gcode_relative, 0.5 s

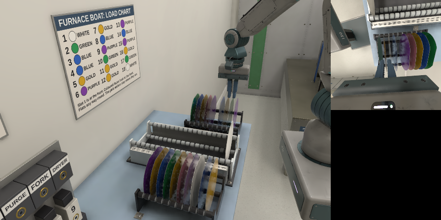R 362 -190 182, 0 0 -100, 99 -16 0, 8. Base. Camera 404 749 572, 22 -87 -44, -97 -22 -5

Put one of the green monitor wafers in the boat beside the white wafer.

G91 G1 X-1.3 Y-1.4 Z-31.4 A0.0 B0.0 C0.0 S9.0
